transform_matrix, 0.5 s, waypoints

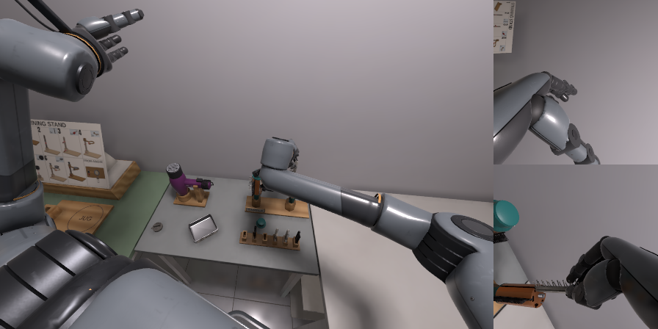R 613 91 305, 35 -48 -81, 86 50 7, 2, tips 17 36 123, 24 54 125, 6 55 124, -13 42 57. L 428 479 703, 98 2 17, -4 -95 32, 96, tips 17 13 122, 29 -106 123, 6 -107 125, -18 -107 121. Base. Camera 123 37 758, 64 32 -70, 44 -90 0
right matrix: -0.372 0.861 0.348 0.613 0.719 0.504 -0.479 0.091 -0.588 0.072 -0.806 0.305; gripper: 0.002; thumb: 0.017 0.036 0.123; index: 0.024 0.054 0.125; middle: 0.006 0.055 0.124; ring: -0.013 0.042 0.057
left matrix: -0.169 -0.041 0.985 0.428 0.321 -0.947 0.015 0.479 0.932 0.318 0.173 0.703; gripper: 0.096; thumb: 0.017 0.013 0.122; index: 0.029 -0.106 0.123; middle: 0.006 -0.107 0.125; ring: -0.018 -0.107 0.121
base: 0.000 0.000 0.000

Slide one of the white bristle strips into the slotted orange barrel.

right matrix: -0.372 0.861 0.347 0.616 0.719 0.504 -0.479 0.090 -0.588 0.071 -0.806 0.297; gripper: 0.000; thumb: 0.018 0.044 0.121; index: 0.024 0.049 0.123; middle: 0.006 0.052 0.123; ring: -0.013 0.041 0.058
left matrix: -0.169 -0.041 0.985 0.428 0.321 -0.947 0.015 0.479 0.932 0.318 0.174 0.703
